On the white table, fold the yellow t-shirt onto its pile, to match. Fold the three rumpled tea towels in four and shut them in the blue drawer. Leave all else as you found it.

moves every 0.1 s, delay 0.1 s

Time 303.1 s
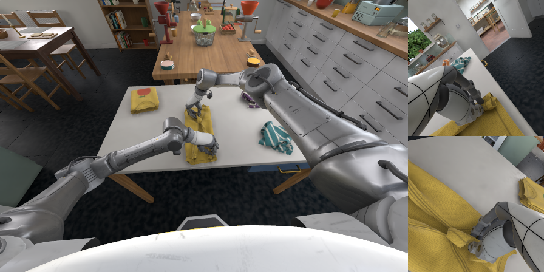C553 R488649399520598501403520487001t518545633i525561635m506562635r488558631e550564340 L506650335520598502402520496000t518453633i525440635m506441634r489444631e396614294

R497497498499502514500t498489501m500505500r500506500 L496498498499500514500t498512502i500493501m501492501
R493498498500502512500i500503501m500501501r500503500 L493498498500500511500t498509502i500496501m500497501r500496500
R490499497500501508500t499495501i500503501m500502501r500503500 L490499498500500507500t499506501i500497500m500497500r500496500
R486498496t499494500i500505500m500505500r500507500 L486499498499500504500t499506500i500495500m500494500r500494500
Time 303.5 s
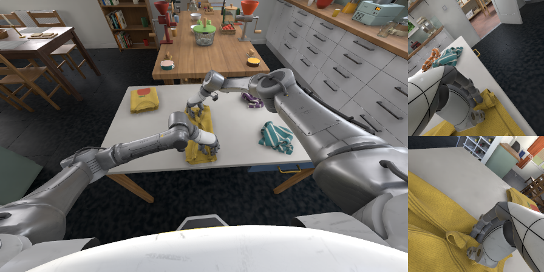C553 R486648399504600500401504489017t516535634i525567635m506567635r488566631e556567340 L503650335504600501400504496015t516465634i525433636m507433635r489433631e398611299

R482499496t499497500i500504500m500504500r500504500 L482499497t499503500i500496500m500497500r500497500
R484497496i500502500 L483498498500499500500i500499500r500499500
R488495496t499497500i500503500m500503500r500503500 L487496498500498500500t500503500i500497500m500498500r500497500
R493489497t499495500i500505500m500506500r500506500 L492490498500497500500t499505500i500495500m500494500r500494500
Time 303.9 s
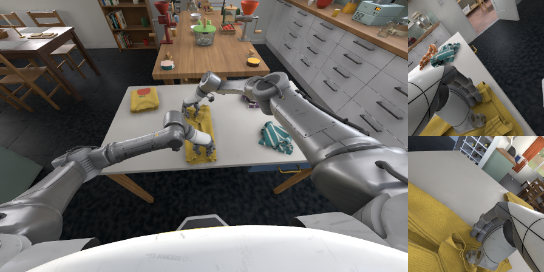C553 R479647398501600500401501489025t515530634i525571636m506571636r488571631e552568339 L496649334500600500400500495022t515469634i525430635m507430635r489430631e393608297

R496483497500500501500t500498500i500502500m500502500r500502500 L495484498500496500500t500502500i500498500m500498500r500498500
R498480497t500498500i500501500m500501500r500502500 L495483499500494500500t500501500i500499500m500499500r500499500
R500483497500501500500t500497500i500503500m500502500r500503500 L494485499500492500500t499504500i500497500m500497500r500497500
R503487497 L494488498500491500500i500496500
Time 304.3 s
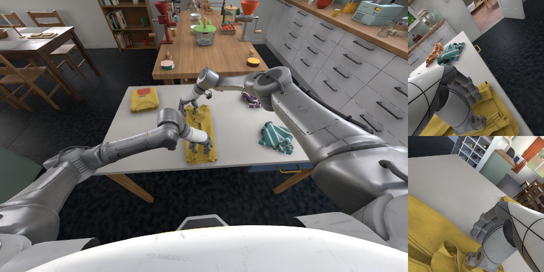C553 R477641397500600500401500489032t515527634i525575635m506575636r488575631e553563340 L493643334501600500401501487029t515472634i525427635m507427635r489426631e389607296

R505488496500501500500 L493489499500490500500m500496500
R508489496500502500500 L493490498500489501500
R511489496 L493491498500489501500
R513490496500501500500 L493491498500489500500
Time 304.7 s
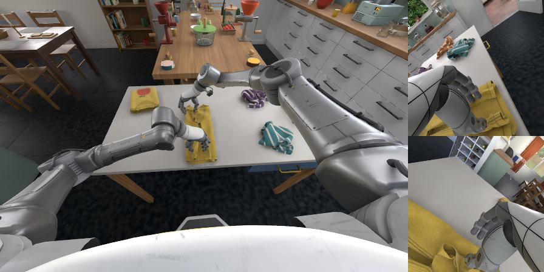C553 R479637396501600500400501492037t514524634i525578636m506577636r488578631e559558341 L490639334500600500404500472037t514476634i525423635m507422635r489422631e388608293

R516491496500501500500 L493492497500489500500
R518492496499502501500 L492493497500489500500
R520492496499502501500 L492494497500489500500
R522494496500502500500 L492495498500490500500
